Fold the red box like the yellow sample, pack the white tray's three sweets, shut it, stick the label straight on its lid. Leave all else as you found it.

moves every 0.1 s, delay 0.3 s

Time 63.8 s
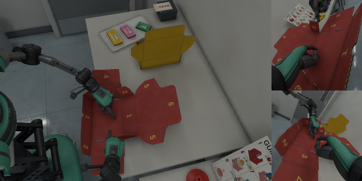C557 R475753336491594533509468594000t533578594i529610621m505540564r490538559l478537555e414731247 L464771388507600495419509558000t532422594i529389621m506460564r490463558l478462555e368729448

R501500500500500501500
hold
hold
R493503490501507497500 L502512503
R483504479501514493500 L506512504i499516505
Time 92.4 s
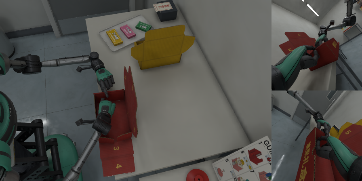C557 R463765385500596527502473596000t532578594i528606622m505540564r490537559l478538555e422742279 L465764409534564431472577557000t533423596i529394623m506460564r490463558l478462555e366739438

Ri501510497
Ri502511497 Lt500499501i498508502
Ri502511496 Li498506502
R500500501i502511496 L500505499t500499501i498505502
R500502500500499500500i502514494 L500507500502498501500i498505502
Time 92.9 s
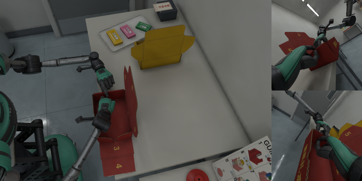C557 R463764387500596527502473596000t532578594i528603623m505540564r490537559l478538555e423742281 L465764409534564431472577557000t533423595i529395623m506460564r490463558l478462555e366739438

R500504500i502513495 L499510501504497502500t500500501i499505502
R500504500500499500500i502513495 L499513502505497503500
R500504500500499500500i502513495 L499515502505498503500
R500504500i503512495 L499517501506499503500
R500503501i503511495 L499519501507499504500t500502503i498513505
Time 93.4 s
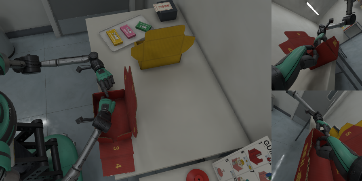C557 R463764387501596527502473596000t532578594i528607622m505540564r490537559l478538555e423742281 L465765409534566433470575559000t533420593i529388621m506460564r490463558l478462555e366739438

R500503501i503511495 L499521501507499504500t500503503i498517507
R500504500 L500521501507499504500i498521508
R501506495i503509495 Lt500501500i498524510
R502506494i503507496 L500518500t500499499i498528512
R503504496i503504497 Li497530512
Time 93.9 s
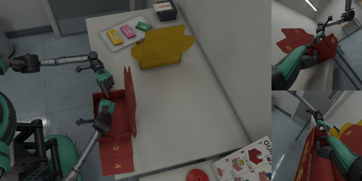C557 R464766386501596527501473596000t532578594i528612621m505540564r490537559l478538555e423742280 L464768410533570437468571563000t533422596i529376614m506460564r490463558l478462555e365738439

Ri501502498 Lt500499499i497532512
R502502500i498493503 Li496534513
Ri498491504 Li496535512
Ri498492504 Li496536512
Li496537512
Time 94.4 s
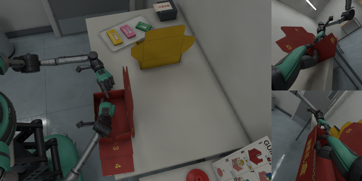C557 R464767384501596527501473596000t532578594i531619617m505540564r490537559l478538555e422742278 L464768410532571438467570563000t533422595i530378614m506460564r490463558l478462555e365738440

R503501501 Li496537511
Li496537511
Lt500500499
hold
hold
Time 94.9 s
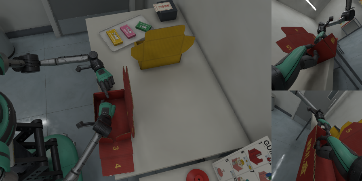C557 R464767384501596527501473596000t532578594i529610621m505540564r490537559l478538555e422742278 L464767410532571437468570563000t533422595i530381617m506460564r490463558l478462555e365738440

R510486490 L499499503503500502500
R517470477500501500500 L499479506500501500500
R515461470 L500463506496501498500i497528507e495493510
R506460468 L500453504494500496500i497521503
R499459465 L498467502496500497500t500497498i499503501
R495463463501501500500 L498487500499500500500t500498499i501485497
R493481458504506500500 L500496495506499504500i502482496
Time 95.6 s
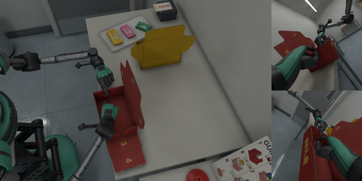C557 R469757376501596527502473596000t532578594i529610621m505540564r490537559l478538555e424739273 L465759412532569435469572562000t533424596i527410626m506460564r490463558l478462555e364737442

R491499452509511499500 L501495490513497507500i502484496
R489508449511513498500e442498448 L500492487516497509500i502489497
R489509449512513497500e435496456 L500490486516497509500i501493498
R490509451512513497500e431496467 L501490485516497509500
R490510452511514497500e427498480 L502492484516497509500
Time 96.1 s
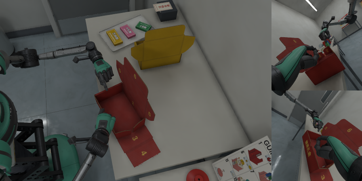C557 R466744355505594533509466594000t532578594i529610621m505540564r490537559l478538555e416734253 L464750411531574440466568565000t533422595i528397624m506460564r490463558l478462555e362734446

R491510453511514497500 L502492481516497509500
R492510455512514497500 L503493479516497509500
R491512461512514497500 L503497479516497510500
R490516468511514496500 L503502481515497509500
R489521476510513494500 L503509483513496508500
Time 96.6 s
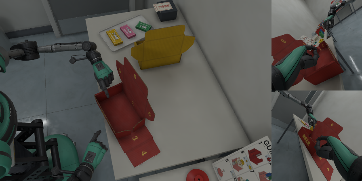C557 R461747330521584550528446580000t532578594i529610621m505540564r490537559l478538555e380733239 L465746403519592466453539579000t533422595i529390622m506460564r490463558l478462555e365725452

R487525483510513492500 L503515483511496507500
R486529490511512492500e458504544 L504526480509495506500
R485531494511512492500e467500538 L504535479508495506500
R486531496510512492500e474500537 L503538484505497504500
R487530497510512491500e481502539 L501537492
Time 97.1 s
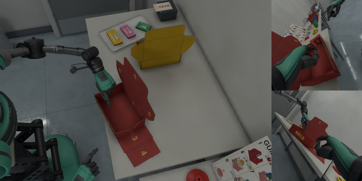C557 R457755315542570558538429559000t532578594i529610621m505540564r490537559l478538555e349737255 L466748394505600492444510583000t533422595i529390622m506460564r490463558l478462555e376721450

R488528498510512491500e488504538 L500535498
R489526499509512492500e493504533 L499532500
R493517499506507495500e497503519 L500520500
R498506500502502498500
L500510500
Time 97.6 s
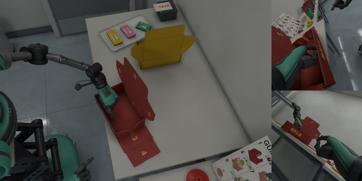C557 R450770312564550558536413534000t532578594i529610621m505540564r490537559l478538555e336737276 L466767388499600500440500580000t533422595i529390622m506460564r490463558l478462555e379726444

Li499504501
hold
Li498505502
R500499499 Li498504502
hold
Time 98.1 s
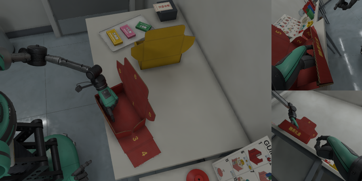C557 R448774312570544556534410528000t532578594i529610621m505540564r490537559l478538555e335738281 L467770388502600497441504580000t533422595i530387620m506460564r490463558l478462555e377727444

Li498505502
Li498506503
hold
Li498507503
R509496499497498502500e504499483 L501500501i498507503
R522489498492494507500e514497453 L504484503
R531483497488491511500e527494434 L513476509i498507503
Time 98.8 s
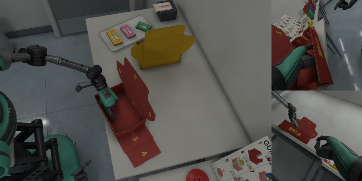C557 R448774312570544556534410528000t532578594i529610621m505540564r490537559l478538555e335738281 L467770388502600496441504580000t533422595i529388621m506460564r490463558l478462555e377727444

R533481497487490512500e538491432 L524480518i499501500
R534479498487491511500e550484430 L526495521i501497498
R536479499487491511500 L521507517i501496498
R537479500487491511500 L513515510i501497499
R539479501486491511500 L507519505
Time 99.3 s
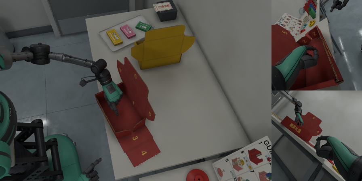C557 R460767311554563556542422547000t532578594i529610621m505540564r490537559l478538555e345736258 L474763393500600499440500580000t533422595i527394623m506460564r490463558l478462555e382724444

R541481505487492511500 L503517502
R541484511487494510500 L501509501
R535490512489498508500
R526495509492500505500
R518498506495501504500 L499505500
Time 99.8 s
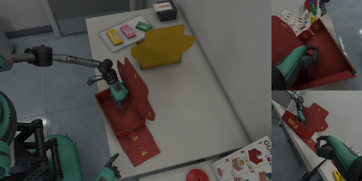C557 R480758312531583546546445570000t532578594i529610621m505540564r490537559l478538555e385714226 L479769397500600499441501580000t533422595i529389621m506460564r490463558l478462555e386724440

R514499504496502503500 Li499504501
R514499505496502502500
R514499507496501502500
R517499509495501503500
R528499515492502505500e518540523 Li500504502
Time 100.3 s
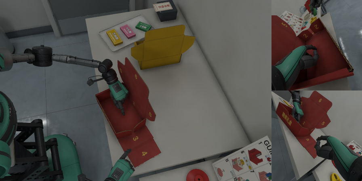C557 R491756316523591535551458575000t532578594i529610621m505540564r490537559l478538555e410695226 L479770397501600498441502580000t533422595i529387620m506460564r490463558l478462555e386724440

R542499521489503507500e530549539
R549501526488503508500e541540552 Li500505502
R549503527488503508500 Li500507503
R542514525492502505500 Li499507503
R533525520 Li499508503
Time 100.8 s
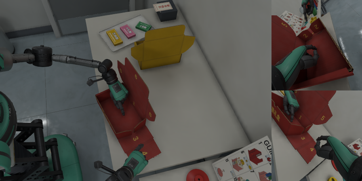C557 R505756323515596522556473579000t532578594i529610621m505540564r490537559l478538555e420711236 L479770397501600498440502580000t533422595i529387620m506460564r490463558l478462555e386724440

R519532511499500500500
R508531503 Li499509503
R501520500
R500508499
R500501500500500499500 Li499509503
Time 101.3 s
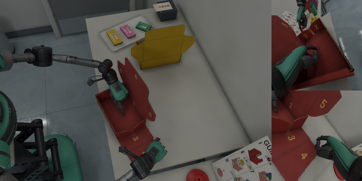C557 R522767332508599512559486580000t532578594i529610621m505540564r490537559l478538555e435720260 L479770397501600498441502580000t533422595i529388621m506460564r490463558l478462555e386724440

hold
hold
R498502499 L499505501
R494503497 Li499509503
R488502491500501500500 L496505499
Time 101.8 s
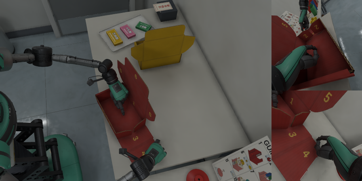C557 R522770332509599512559485580000t532578594i529610621m505540564r490537559l478538555e435722261 L479770397501600498440502580000t533422595i529389621m506460564r490463558l478462555e386724440

R482501486500502500500 L492505496i498509503
R478501483500502500500 L489505494i499509503
R476501482500502500500i500498501 L488506493i499508503
R475500482500502500500 L487506493
R475500482500502501500i500497501 L487506492
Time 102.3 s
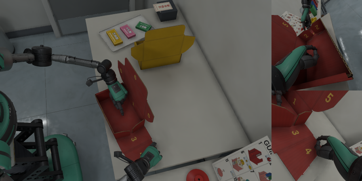C557 R516771328510599512560484578000t532578594i529611621m505540564r490537559l478538555e431722255 L477769395501600498440503580000t533422595i528391622m506460564r490463558l478462555e385724441

R475501482500502501500i500497501 L487506492i500506502
R475501482500502501500i500497501 L487506492
R475501483500502501500 L487506492i501505502
R476499484500503500500 L487507492
R481489489504504496500 L491508495
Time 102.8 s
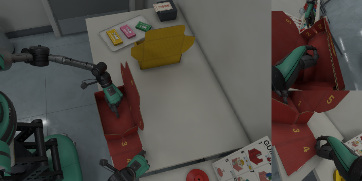C557 R503771319511599512563484576000t532578594i529610621m505540564r490537559l478538555e421717241 L472769391502600498440503580000t533422595i528392622m506460564r490463558l478462555e381726442

R486480495507505493500 Li502505501
R489484498507504493500i501500500 L498509500i502505501
R489493499506502495500i500501500 Li503505501
R490499497505501496500e496480493
R489500497504500496500e497480494 L498509499e503498501
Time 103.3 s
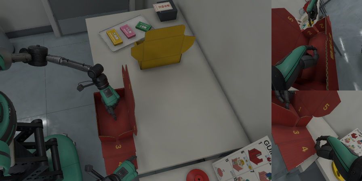C557 R493765313518597517567475570000t532578594i529608622m505540564r490537559l478538555e413703229 L469769389502600497440503580000t533422595i527391622m506460564r490463558l478462555e378727443

R488500498504500496500
R487500500505500496500
R485500501506500496500 L497510499
R481501498507500495500 Li502505502
R480501495507501493500 L498511500
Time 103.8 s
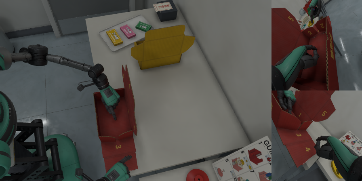C557 R487764313526593525565464566000t532578594i529609622m505540564r490537559l478538555e410694225 L469770389502600497440504580000t533422595i528391621m506460564r490463558l478462555e378726444

R479502493507501492500
R474504495510501490500 L498511499
R470508496512501488500
R467512497513501487500
R467515499513501487500e437534529
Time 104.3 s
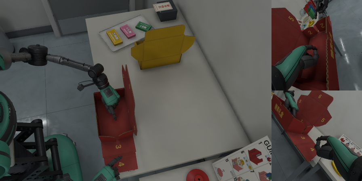C557 R476764311538585536560448560000t532578594i529609622m505540564r490537559l478538555e392704223 L469770390502600496440505580000t533422595i529390621m506460564r490463558l478462555e378726444

R469517500513501487500
R470518502514501488500 Li500506502
R472518502514501488500
R475516501512501488500
R485510501507500493500
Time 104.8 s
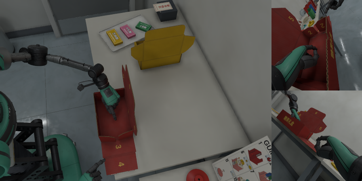C557 R460769311557563552545423544000t532578594i529609622m505540564r490537559l478538555e359722235 L469770390503600496440505580000t533422595i530390621m506460564r490463558l478462555e378726444

R496504501503500498500
hold
hold
R503513507501503498500
R505525515503506496500
